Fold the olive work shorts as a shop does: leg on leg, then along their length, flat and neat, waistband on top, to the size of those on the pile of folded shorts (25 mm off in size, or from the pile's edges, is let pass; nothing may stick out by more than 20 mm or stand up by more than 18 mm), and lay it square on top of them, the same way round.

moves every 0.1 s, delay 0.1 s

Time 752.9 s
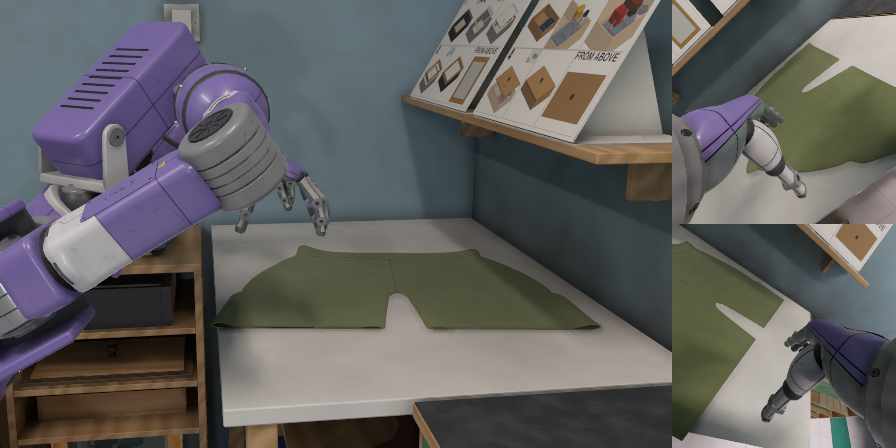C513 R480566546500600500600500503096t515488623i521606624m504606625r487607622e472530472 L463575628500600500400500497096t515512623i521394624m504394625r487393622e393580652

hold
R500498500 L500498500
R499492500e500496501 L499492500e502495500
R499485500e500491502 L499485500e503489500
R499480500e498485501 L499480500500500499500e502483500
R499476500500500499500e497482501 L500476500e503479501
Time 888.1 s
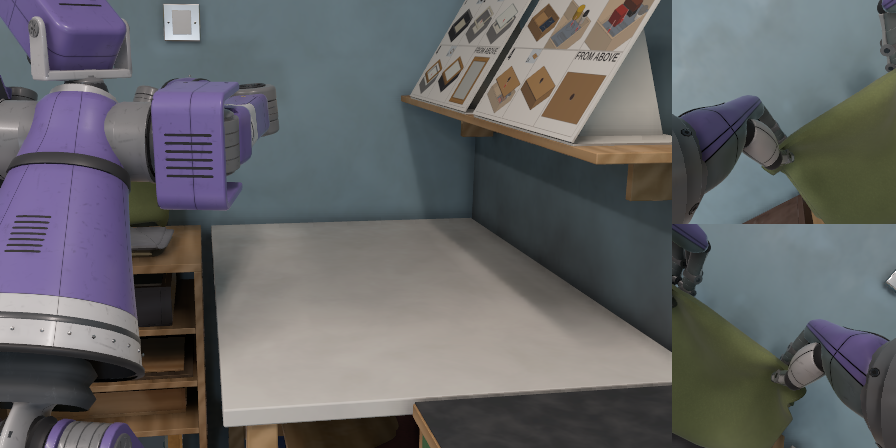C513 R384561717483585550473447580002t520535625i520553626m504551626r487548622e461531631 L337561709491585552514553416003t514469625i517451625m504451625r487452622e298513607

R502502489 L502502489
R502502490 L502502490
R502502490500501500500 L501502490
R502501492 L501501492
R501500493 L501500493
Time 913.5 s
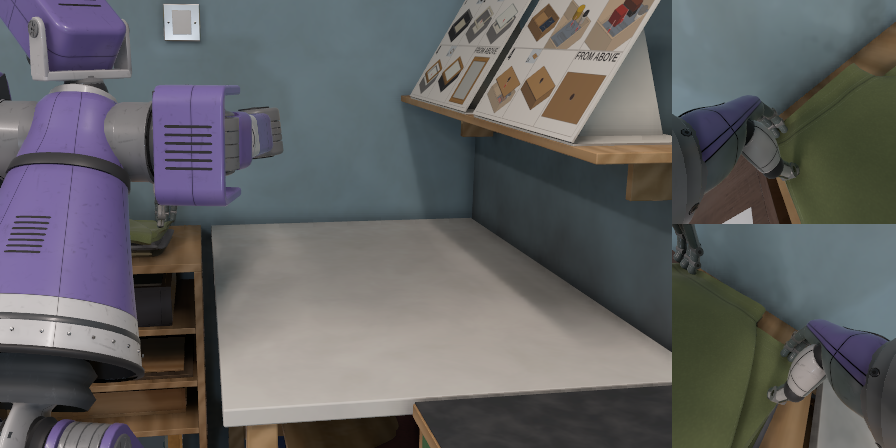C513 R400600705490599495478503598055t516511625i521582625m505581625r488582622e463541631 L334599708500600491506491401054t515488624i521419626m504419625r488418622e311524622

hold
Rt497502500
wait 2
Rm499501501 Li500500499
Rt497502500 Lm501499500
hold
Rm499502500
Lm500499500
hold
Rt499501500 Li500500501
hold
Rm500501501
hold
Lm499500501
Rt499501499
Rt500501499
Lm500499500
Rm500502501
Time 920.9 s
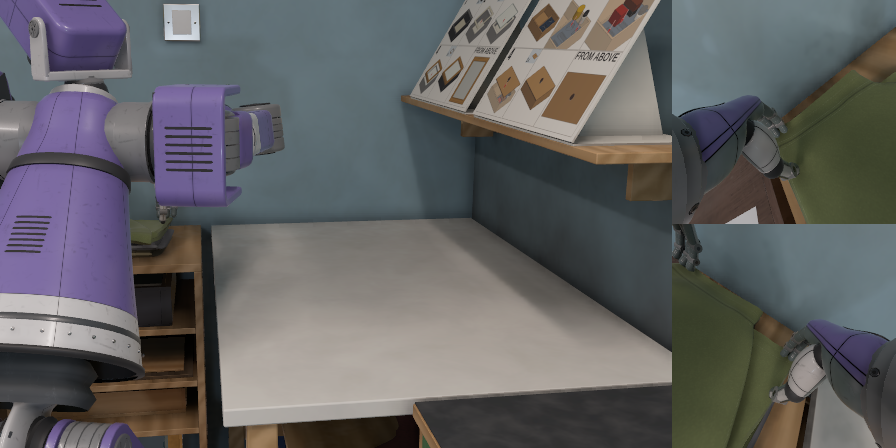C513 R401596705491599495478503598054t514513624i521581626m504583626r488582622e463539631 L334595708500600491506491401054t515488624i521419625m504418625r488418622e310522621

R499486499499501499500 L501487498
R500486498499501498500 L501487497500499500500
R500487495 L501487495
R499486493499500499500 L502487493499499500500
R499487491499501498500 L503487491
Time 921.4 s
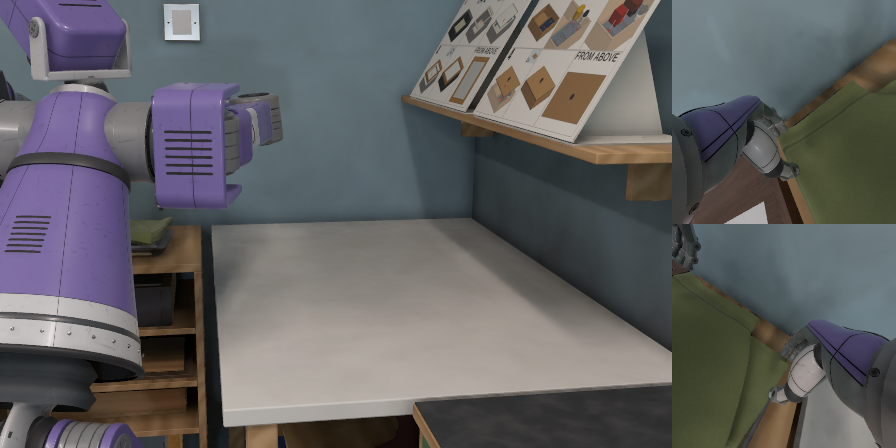C513 R400589704494600494479505598055t515512624i521581625m504582626r488582622e463535631 L335588707500600491507491401054t515488624i521419625m504418625r488418622e309518619

R498487489499501498500 L503488489499499500500
R498488488499501498500 L503490487499498500500
R499490487 L504490487
R499491487499500499500 L504492487500499500500
R499492488498501499500 L504493488
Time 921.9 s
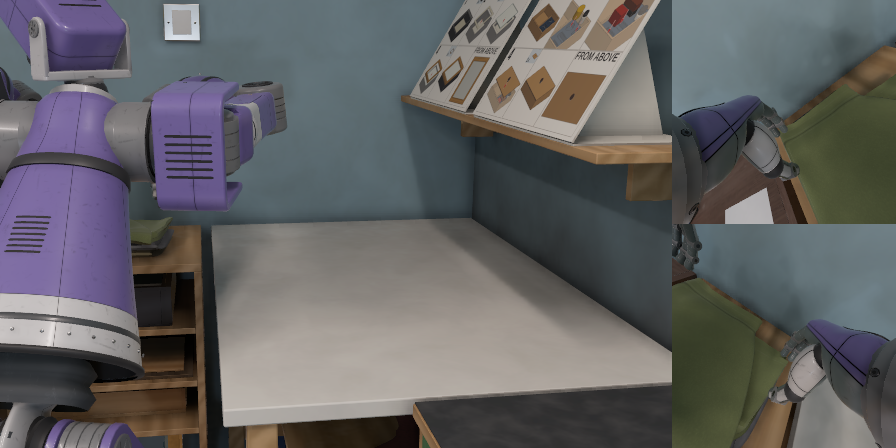C513 R400582698497600493481507598055t515512624i521581625m504582626r488582622e465530630 L337581701501600490510490401054t515488624i521419625m504418625r488418622e306514615

R498493489 L503494489499499500500
R498494490499500499500 L502495490
hold
R500500498 L501500498
hold
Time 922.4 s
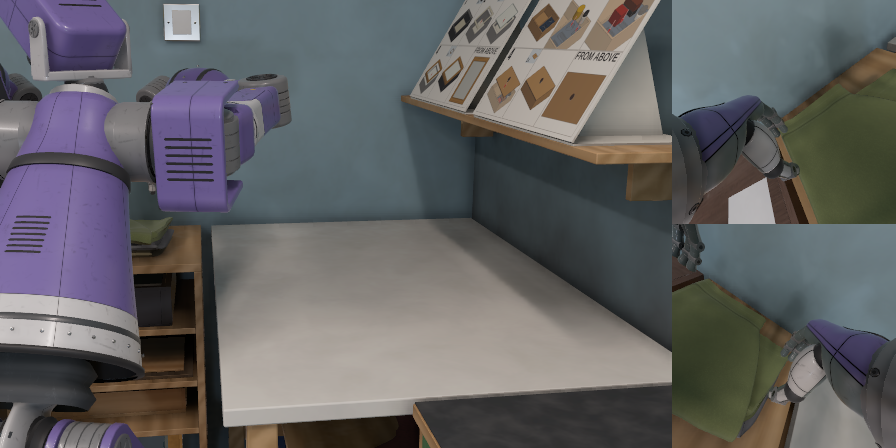C513 R399578693498600491482509598055t515512624i521581625m504582626r488582622e467527630 L338578695501599490511490401054t515488624i521419625m504418625r488418622e303511612

L500500500
B501500500
B509503500
B520508500
B527511500
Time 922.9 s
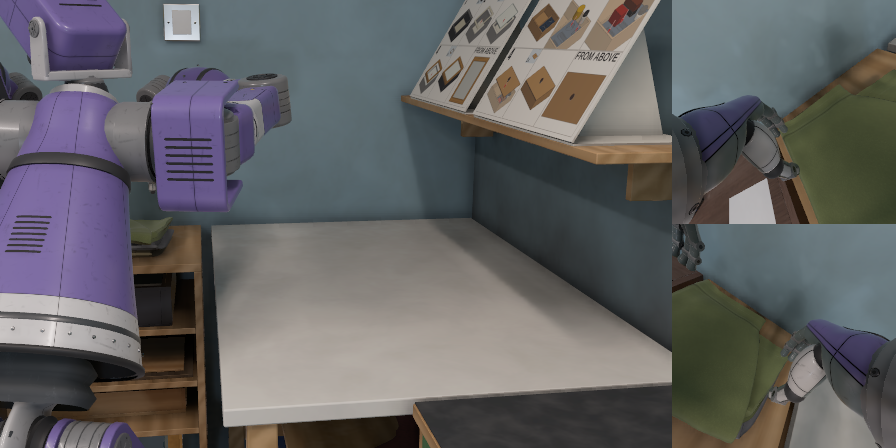C513 R399578694498600491482508598055t515512624i521581625m504582626r488582622e467527631 L338578697501600490511490401054t515488624i521419625m504418625r488418622e303511613

B524509500
L500500500
hold
hold
hold
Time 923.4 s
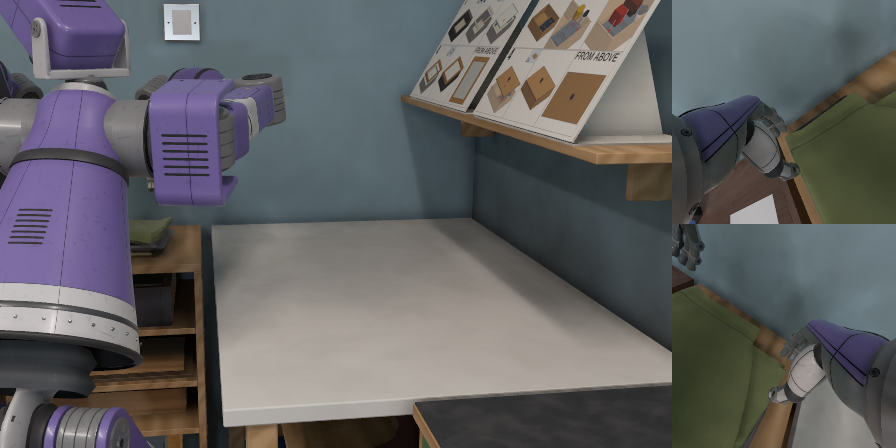C513 R396578703498600491482509598055t515512624i521581625m504582626r488582622e464527640 L335578706501599490511490401054t515488624i521419625m504418625r488418622e300511623

hold
hold
hold
hold
hold
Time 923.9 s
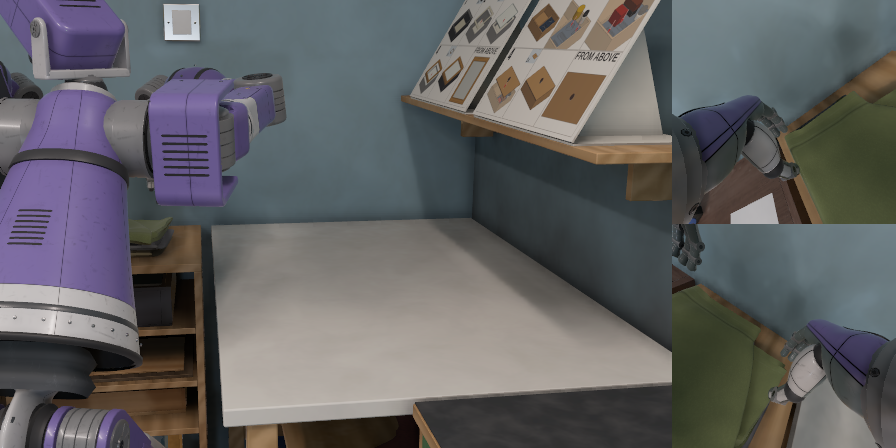C513 R396579703498600491482509598055t515512624i521581625m504582626r488582622e464527640 L335578705501599490511490401054t515488624i521419625m504418625r488418622e300511622

R499500501
R495501501500500501500 L501501500
R490501501500499501500 L502501499500500499500
R487502502500499502500 L502502499
R485502503500499502500 L502502499501501498500
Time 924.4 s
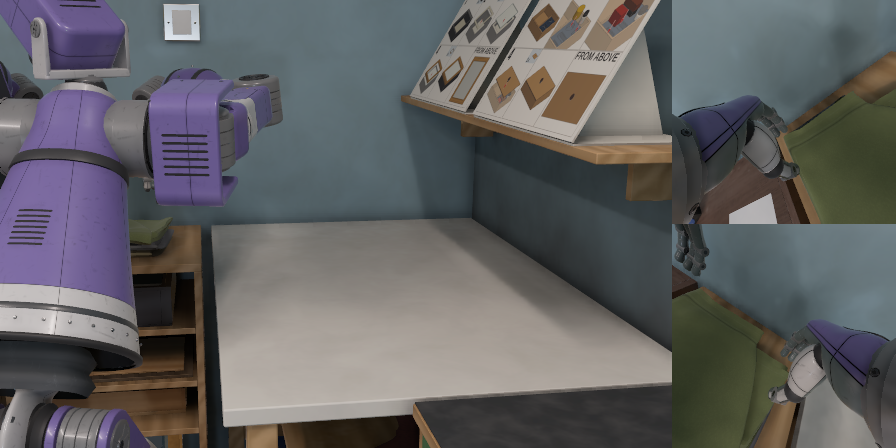C513 R393579703497600490481509598055t515512624i521581625m504582626r488582622e462527640 L336579705502599490511489401054t515488624i521419625m504418625r488418622e300511622

R484502503500499502500 L502503499
R483502503500498503500 L502503499500500498500
R483504503499498503500 L503504499500500498500
R483505503499499503500 L503504500500501498500
R482505503500498503500 L503505500500501498500
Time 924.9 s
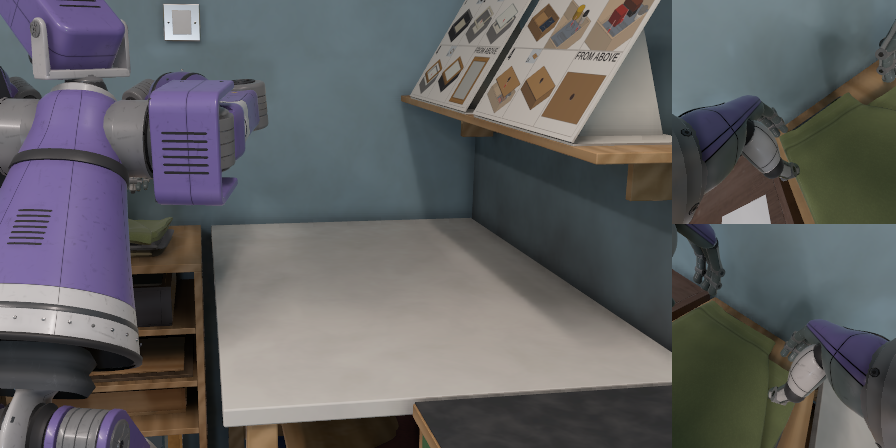C513 R384581705493599489478509597055t515512624i521581625m504582626r488582622e455530641 L337581705505599490510490401054t515488624i521419625m504418625r488418622e299512622

R483504504500498503500 L502505500501500498500
R485505504500499503500 L502505499501500498500
R485506503500498504500 L502506499501501498500
R487506503500498504500 L502506500501501498500
R489507503500498503500 L501507500500501498500
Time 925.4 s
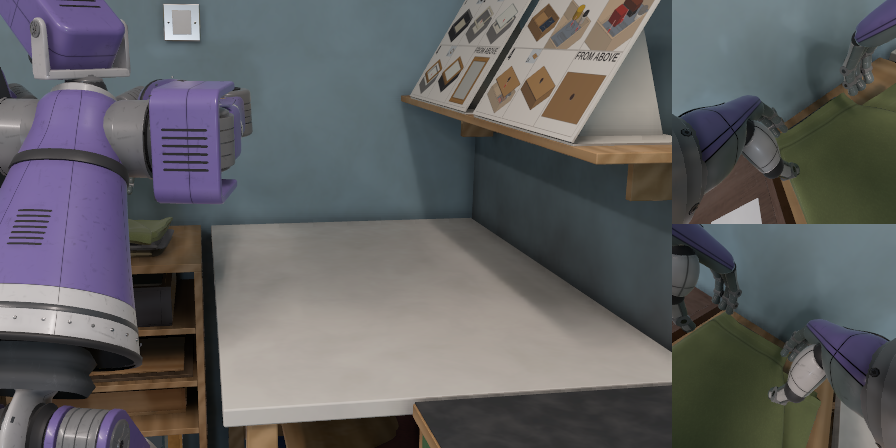C513 R375583707487598488474508596055t515512624i521581625m504582626r488582622e448533642 L338584705508599492508491401054t515488624i521419625m504418625r488418622e299514622

R491507504500499503500 L501507500500501498500
R492507504500499503500 L501507500501501498500
R495507504500498503500 L500507500501500498500
R498508503499498503500 L500508500500500498500
R499508503 L500509500
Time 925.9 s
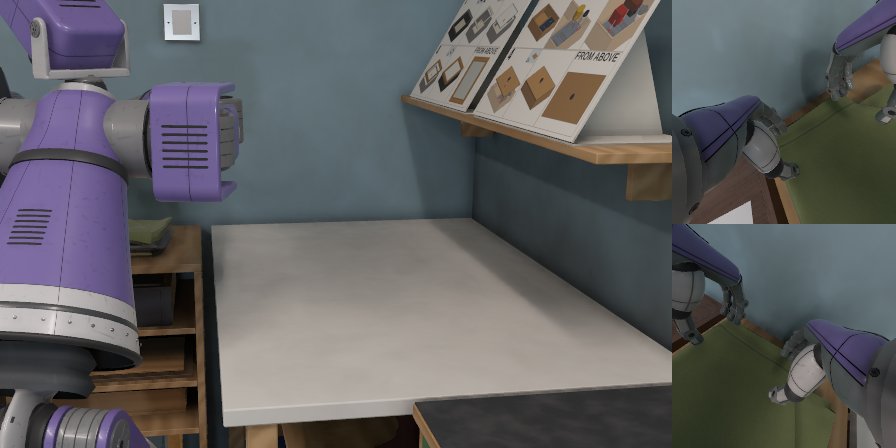C513 R371587709482597487470507595055t515512624i521581625m504582626r488582622e444537642 L339587705512599492506491401054t515488624i521419625m504418625r488418622e298516622

R499509503 L500509501
R499509502 L500508501
R499509502 L500509501
R500509503 L500510502
R500509503 L500509502
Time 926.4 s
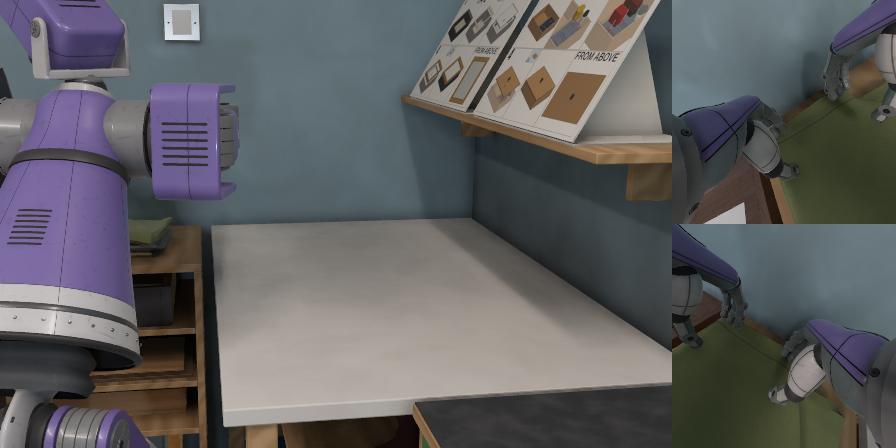C513 R370592710481597486470507595055t515512624i521581625m504582626r488582622e442540641 L339592705513599492506491401054t515488624i521419625m504418625r488418622e298518623

R500509502 L500508502
R500509501 L499509502
R499508501 L499509502
R499507502 L499507502
R500507501 L500506502
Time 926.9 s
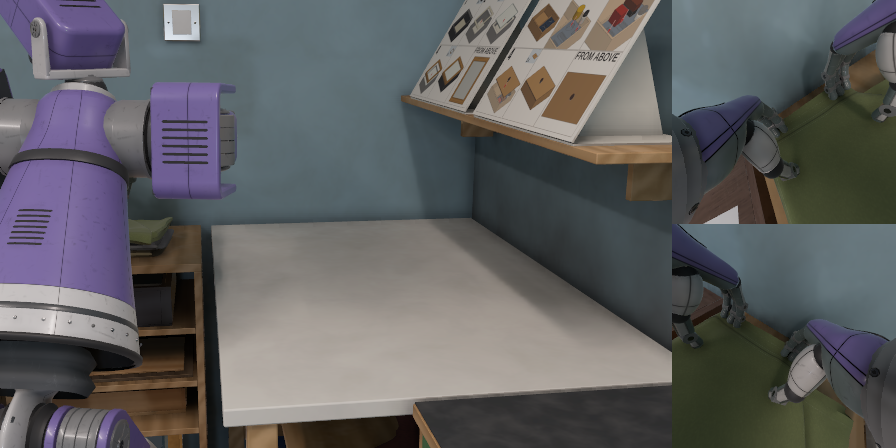C513 R370597711481597486470507595055t515512624i521581625m504582626r488582622e440543641 L339597706513599492506491401054t515488624i521419625m504418625r488418622e299520625

R500506501 L500506502
R500504502 L500504501
R500502502 L500502502
R500501502r500500499 L499501502m499499500
R500501502 L499501503
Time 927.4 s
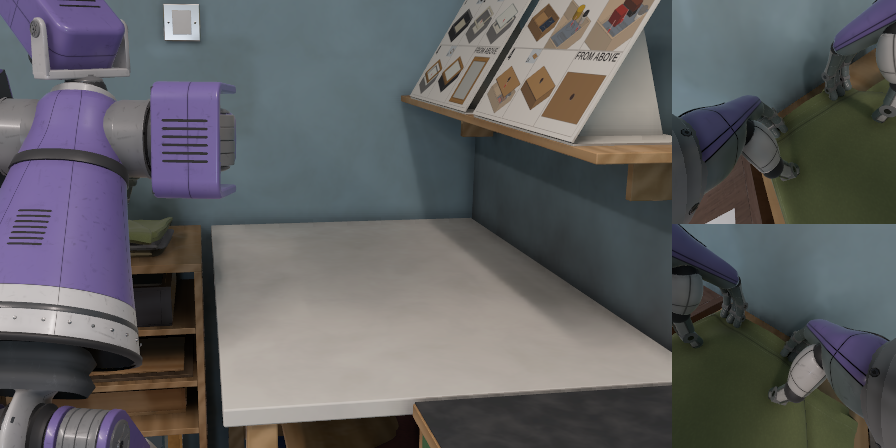C513 R370599712481597487470507595054t515512624i521581625m504581625r488581622e439544641 L339599707513599492506491401054t515488624i521419625m504420625r488419622e300521626

R499501503 L499501503r499499500
R499501503r500501500 L500502503m500498501
R500501503 L500502503
R500502503m500502500r499502500 Li499500500
L499501502m500497501r500498500
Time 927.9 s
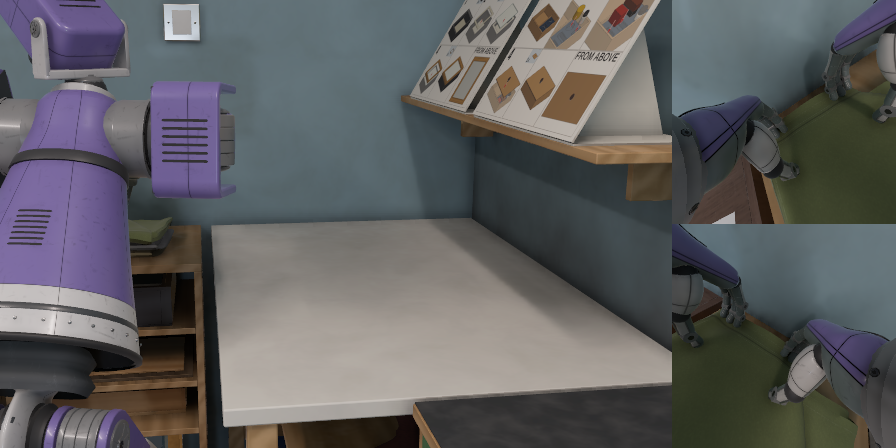C513 R370599713481597487470507595054t515512624i521581625m504580625r488581621e437545641 L338599709513599492506491401053t515488624i521419625m504420625r487419622e301521626

R499501502m500503500r499502501 L499502502
Rr500501501
Rm500504501
Li501499500m500496501
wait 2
Rr501500500
Lm500496500
Lm500495500r501499500
Rm500504501r500499500
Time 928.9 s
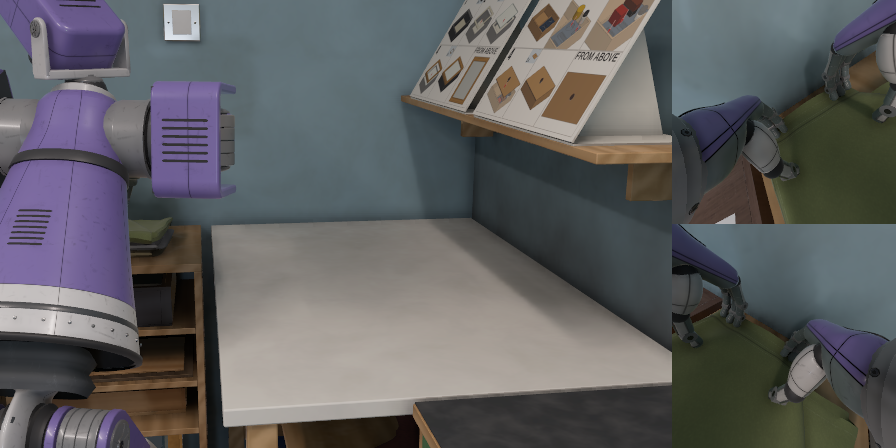C513 R370599714481597487470507595054t515512624i521581625m504581625r488583622e436545640 L338599709512599492506491401054t515488624i521419625m504419625r487418622e301522627

hold
Rr500499499
hold
Rm499504501
Li499500500r499500500
hold
Rr500500501 Lm499497501
R500502501500500500500
hold
Lm500497501
Li501500500
Rm500504501r499501500
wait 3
Rr500500499
hold
Lr500501500
hold
Rr500500501 Li499500500
Lm500497501r501500500
Rm501505501
hold
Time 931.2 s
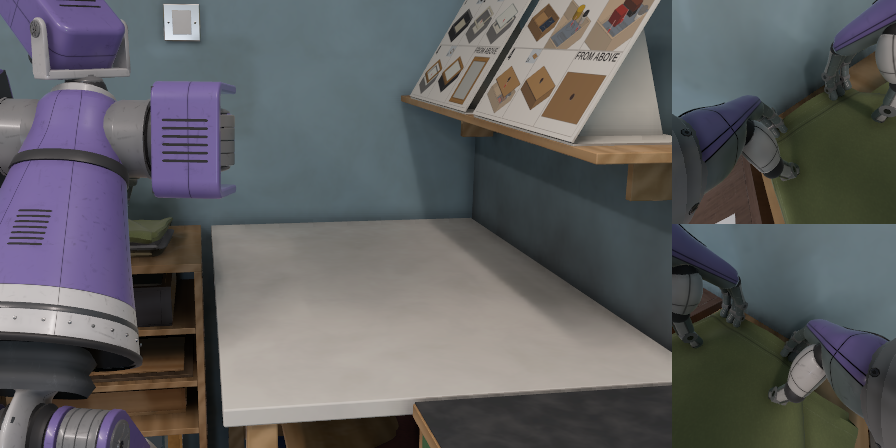C513 R370599714481597487470507595054t515512624i521581625m504581625r487582622e436545640 L338599709512599492506492401054t515488624i520419625m504419625r488418621e301522627

Li501500500
hold
Lr499500500
Rm499505501
Rr501501500 L500502501
hold
hold
hold
Rr499500500
Li499500500
hold
Lm500497500
hold
Li501500500
Rm500504501 Lr500499500
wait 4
Rm499504501r501500499
hold
Lm500497501
Rr500500501
Li499499500r501500501
hold
hold
Lr500499500
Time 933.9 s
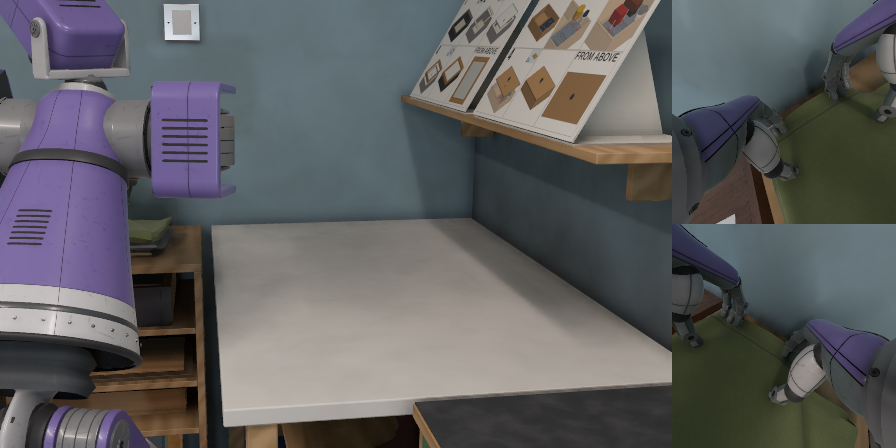C513 R370599714481597487470507595055t515512624i521581625m504582625r488582622e436545640 L338599709512599492506491401054t515488624i521419625m504419625r488418621e301522627

Li501500500
hold
Rm500503500
Lr499499499
hold
R500501500 L500501500
R500498500r499500500 L500498500
R500494500m500503501 L500494500
R500490500 L500491500r500500501
R500488499 L500488499m500499500
R500487499m500498499 L500487499m500502499r500501500
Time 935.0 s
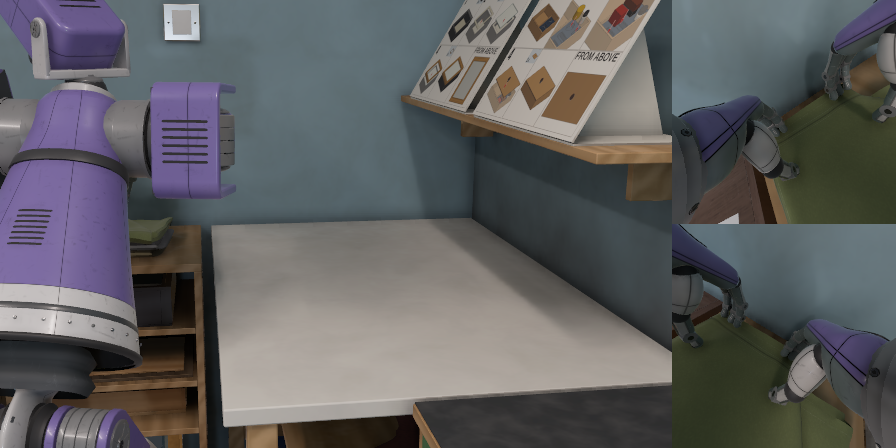C513 R370596714481597487470507595056t515512624i521581625m504584626r487582622e436543641 L338596709513599492506491401055t515488624i521419625m504416626r487417622e301521626

R500487499m500497499 L500487499
R501486498500500499500 L500486497
R503486495500501498500 L501485495500500501500m500501500
R505484490500501498500 L502484489499499501500
R508483484499501497500 L502484483499499502500
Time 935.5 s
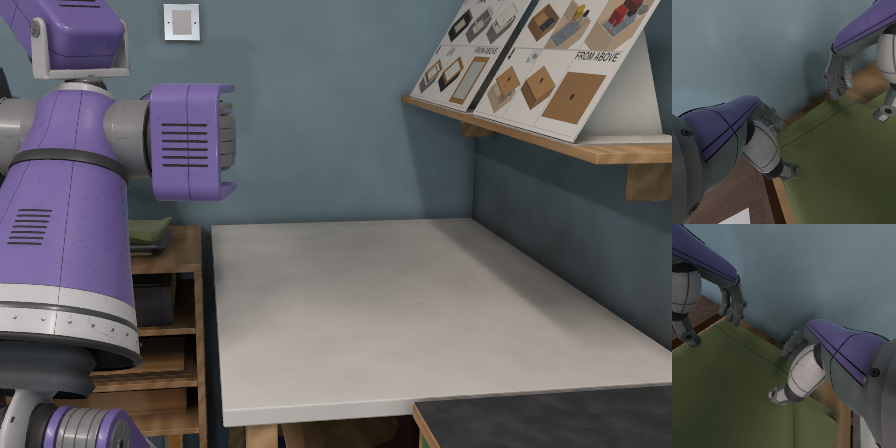C513 R370588712482598487471507595055t515512624i521581625m504582625r487582622e439539641 L339588707512599492507491401054t515488624i521419625m504418625r487418621e299517624

R512484479499502496500 L503485477499499502500
R514485476500502497500 L504485474499499502500e489494485
R514488475499501497500 L504487473499499502500
R514491475499501496500 L505490473499499501500
R513493476499502497500 L505494474498499501500
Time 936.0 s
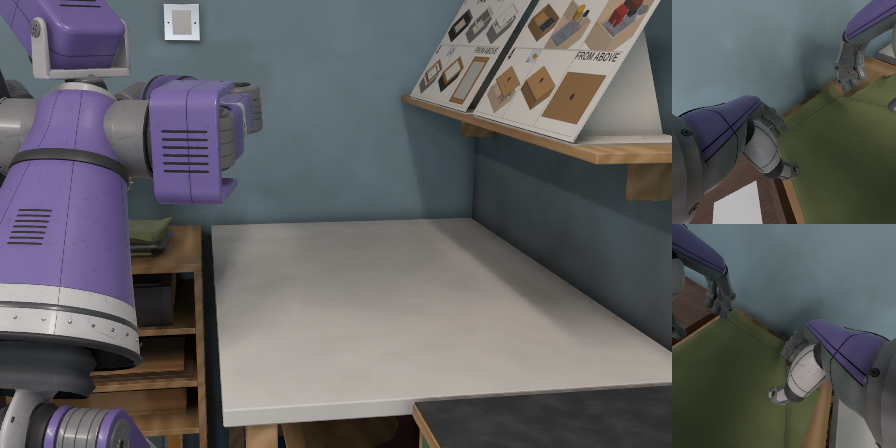C513 R377580700488598487474509596055t515512624i521581625m504582625r487582622e452531642 L340580694509599491509490401054t515488624i521419625m504418625r487418621e294513616

R513495478499502497500 L504496476498499502500
R513496478498501497500 L504496476498499502500
R512496478499501497500 L504497476498500502500
R511497478499501498500 L504497476498500502500
R512498479499501498500 L503497477
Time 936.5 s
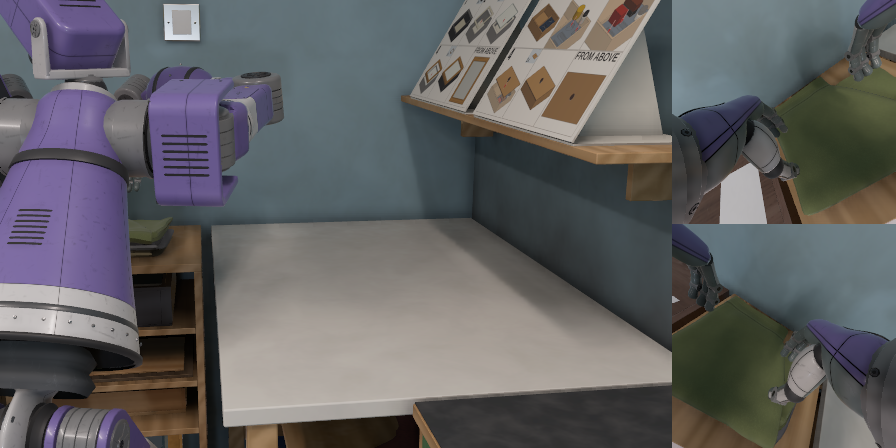C513 R385578687493599487478511597055t515512624i521581625m504582625r487582622e463526640 L342578680505599489511488401054t515488624i521419625m504418625r487418621e290511609

R511498480499501498500 L503498479499499501500
R510499481499501497500 L503499480499499502500
R510500482 L503499481
R509500483499501498500 L503500482498500501500
R508499485 L503500484
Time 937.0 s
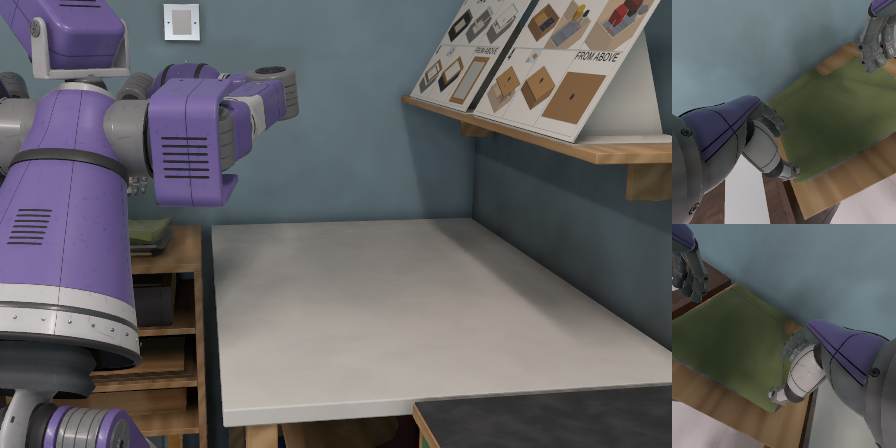C513 R391577676496599486480513597055t515512624i521581625m504582625r487582622e470524638 L344577669503599488512487402054t515488624i521419625m504418625r487418621e287511604

R507499488499501499500 L502500487499500501500
R504500492 L502500492
hold
hold
hold
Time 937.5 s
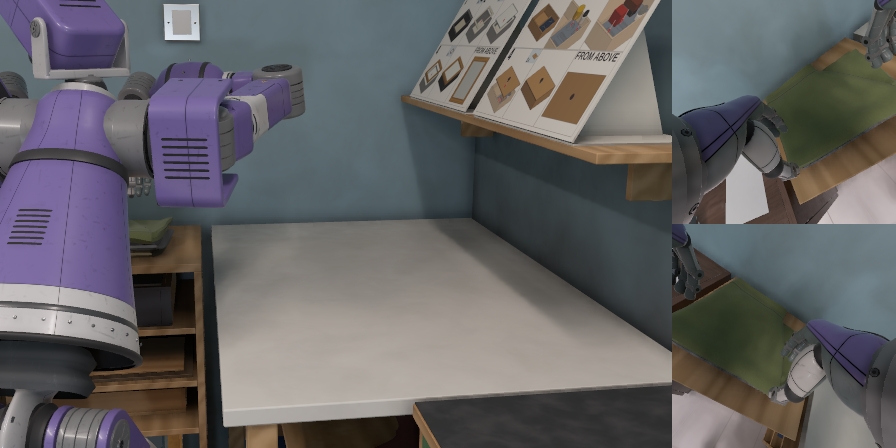C513 R393577672497599485482514597055t515512624i521581625m504582625r487582622e473523637 L345577664502599487513486402054t515488624i521419625m504418625r487418621e286511602

R496501497 L500501498
R491502494500500501500 L500502495500500499500
R488503492500500502500 L499503493500499498500
R487503490500499502500 L499503493500500497500e493512493
R487504489500499502500 L499504492501500497500
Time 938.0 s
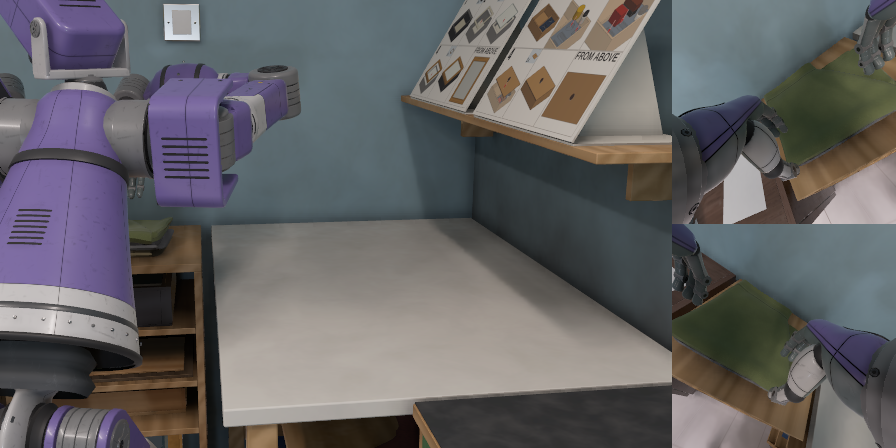C513 R389578669495599485482514597055t515512624i521581625m504582625r487582622e471523637 L345578662504599487513486402054t515488624i521419625m504418625r487418621e285513601

R486505490500500503500 L499505492501500497500
R485505490499500503500 L500505492501500497500
R485506489499499503500 L500506492500500497500
R486507489500499503500e493502502 L499507492500500497500
R487507490500499504500 L499507492501500497500
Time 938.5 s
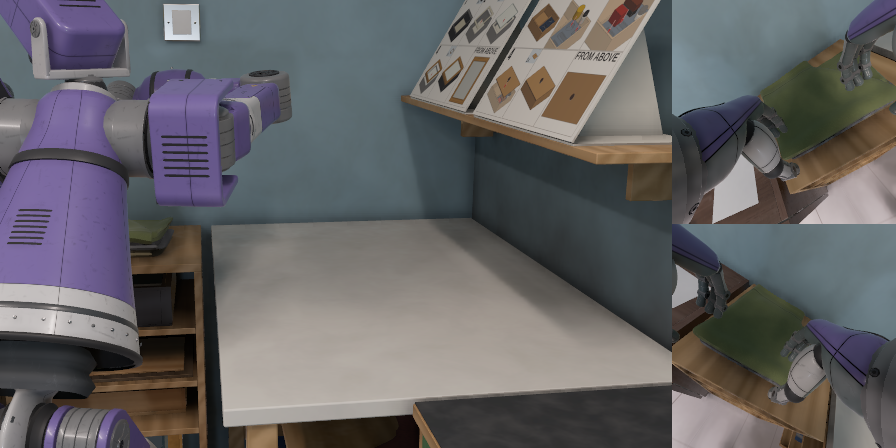C513 R381581663490598484480513597055t515512624i521581625m504582625r487582622e467525639 L344581657510599488512486402054t515488624i521419625m504418625r487418621e281519596

R488507491499499504500 L499507492501500497500
R490508492499500503500 L499507494501500497500
R492508494500500503500 L499508495501500497500
R494508495500499504500 L500509496500500496500
R496509497500499504500 L500509498500500497500
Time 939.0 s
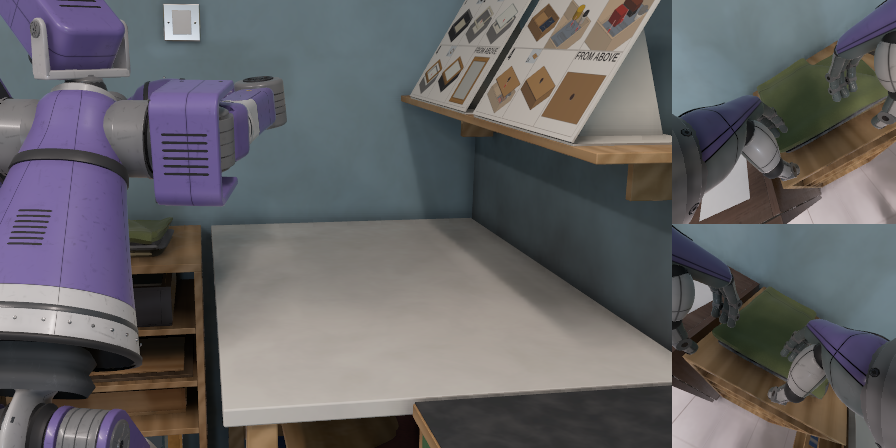C513 R375585659484597484478512597055t515512624i521581625m504582625r487582622e464528640 L344585654516598490511488401054t515488624i521419625m504418625r487418621e278526591

R499510499 L499509499500499498500
R500510500499500501500 L499509499
R500509500 L500509500
R500510500 L500510500
R500511500 L500510500
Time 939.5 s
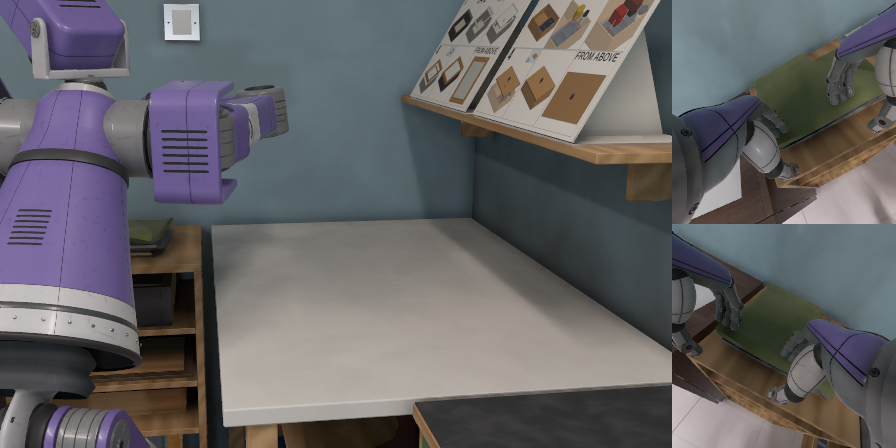C513 R374590658481597483477513596055t515512624i521581625m504582625r487582622e465532640 L344590653518598490512487401054t515488624i521419625m504418625r487418621e277529589

R500510500 L500509500
R500509500 L500509500
R500509500 L500509500
R500509500 L500508500
R500508500 L500507500
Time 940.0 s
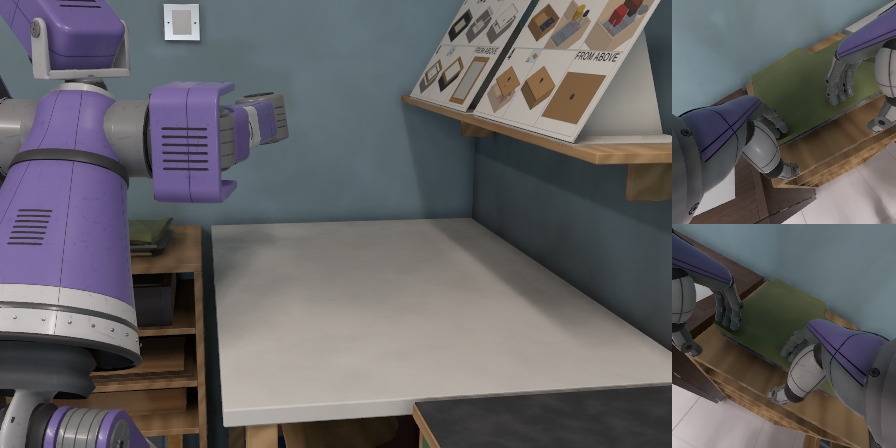C513 R374595658481597483477513596055t515512624i521581625m504582625r487582622e465536640 L344595653518598490512487401054t515488624i521419625m504419625r487418621e277529591

R500506500 L500506500
R500504500r501500500 L500504500
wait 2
R500501500r500500499
Lm500499501
Lr501499501
Lm500498501
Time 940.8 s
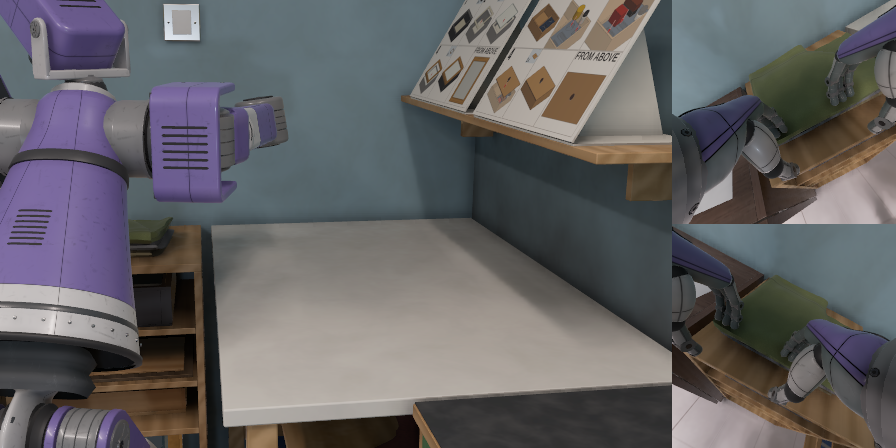C513 R374598658481597483477512596055t515512624i521581625m504582625r488582621e464537640 L344597653518598490512488401054t515488624i521419625m504419625r488418622e277529591

Rm500500501
Rr499501501
hold
hold
hold
Lr499500500
hold
Lr499500499
hold
hold
Rm500499499
Lm500498500
Rr501500500 Lr501500500
hold
hold
L500501500r500500501
Rm500501500
Ri500500501m500501501r499500500
hold
hold
hold
Lm499499500
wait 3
Ri500499499 Lm500499501
Rr500501501 Lr500500499
Li499500500
hold
Ri500501500m500500499
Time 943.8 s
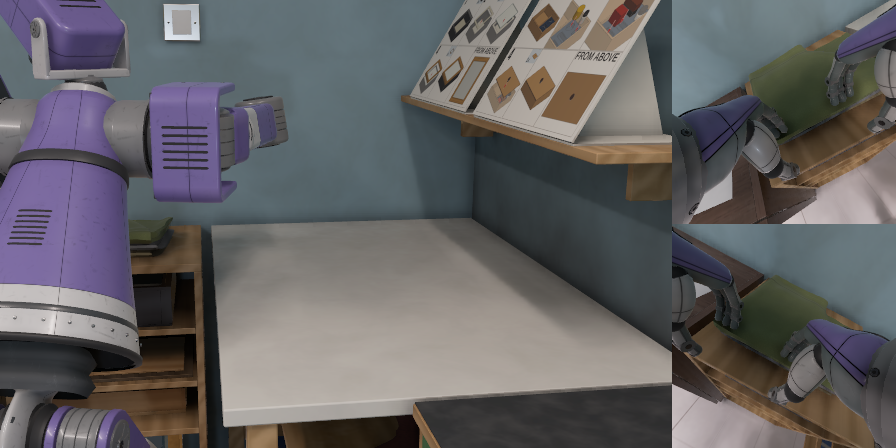C513 R374598658481597483477512596054t515512624i521581625m504581625r487582622e464537640 L344597653518598490512488401054t515488624i520418625m504419625r488418621e277529591

hold
Rr500500499 Li501500500r500500501
Lm501499500
R500500500
R500497500r500501500 L500498500
R500493500m500501501 L501494500
R501491500 L501491500m500499500
R501490500 L501491501
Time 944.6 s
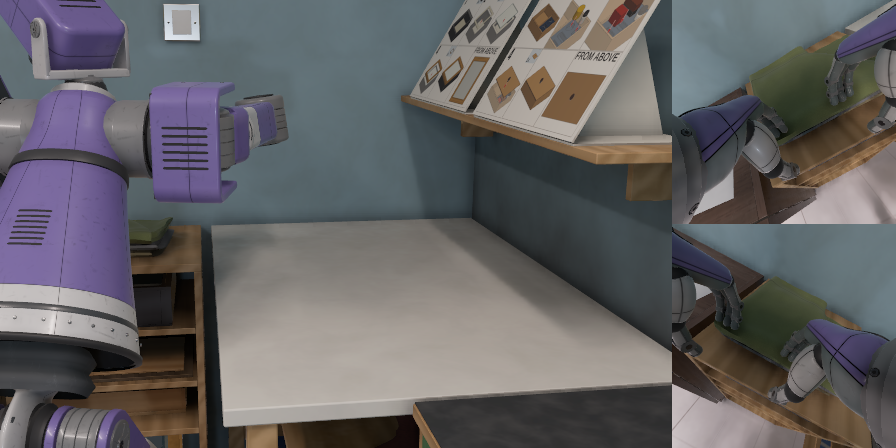C513 R374596658481597483477513596055t515512624i521581625m504582625r488582621e464536640 L344595653518598490512487401054t515488624i521419625m505418625r488418622e277529591

R501490501m500499500 L501491501m499500500
R502491501r500499500 L502492501
R505493501 L505494501m500501500
R508496501 L508496501
R513498502 L514497502
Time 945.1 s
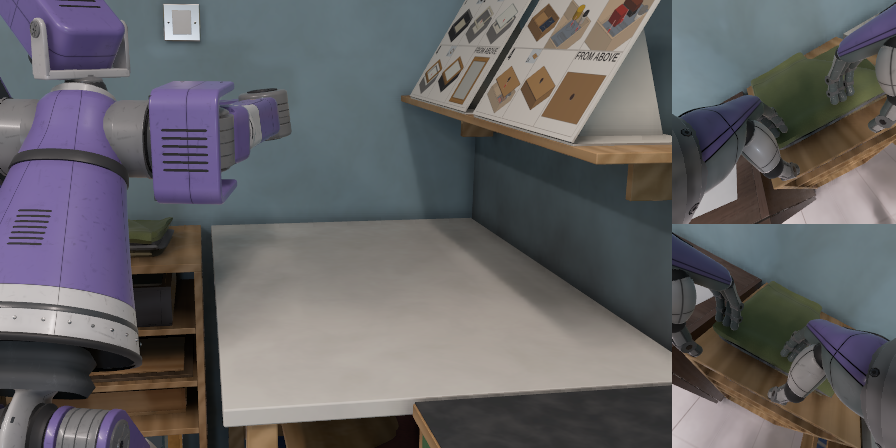C513 R376591659481597483477513596054t515512624i521581625m504581625r488582621e466534640 L346591654518598490512487401054t515488624i521419625m504418625r488418622e278527592

R518498503 L519498504
R517499503 L518499504
R513500502 L513500502
R508502502 L508502501
R504505501 L504505501
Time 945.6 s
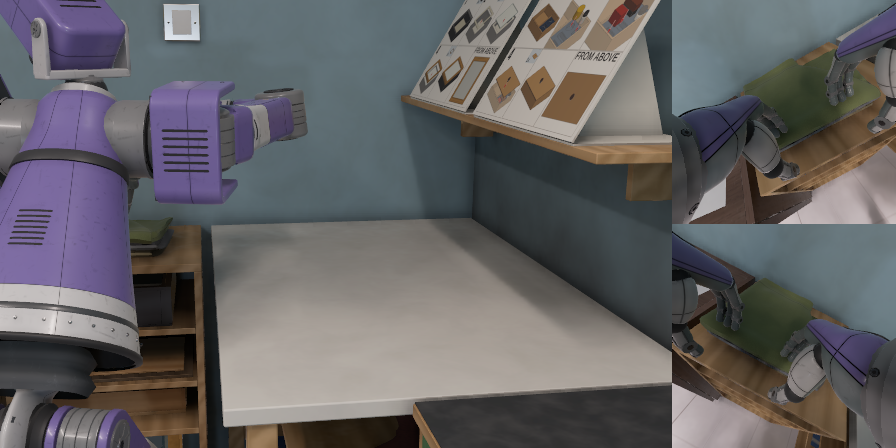C513 R384591660481597483477513596054t515512624i521581625m504581625r488582621e474533638 L354591655518598490512487401054t515488624i521419625m504418625r488418622e283520601

R502507500 L502507501
R501509500 L501509500
R501510500 L501510500
R501511500e500503500 L501510500
R501510500 L500510500
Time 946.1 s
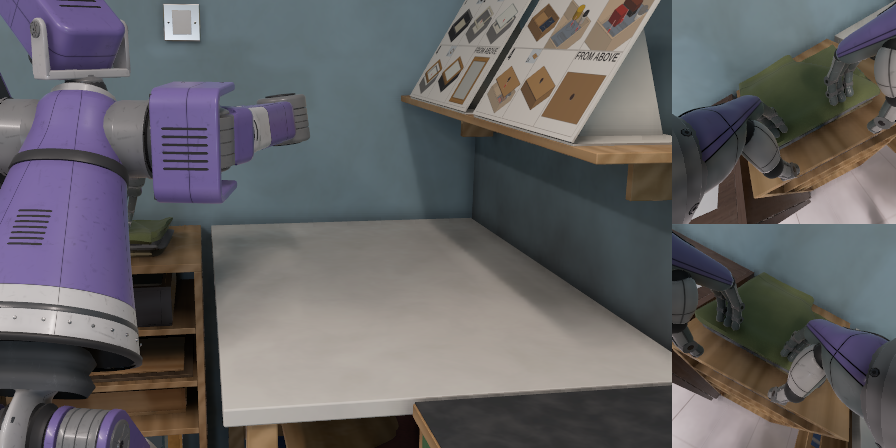C513 R385595660481597483477513596054t515512624i521581625m504581625r488582621e475536637 L355595655518598490512487401054t515488624i521419625m504419625r488418622e284520604

R500508500 L500508500
R500506500 L500506499
R500504500500500500500m500501500r500501500
Lr500498500
Rr500502501 Lm499498501
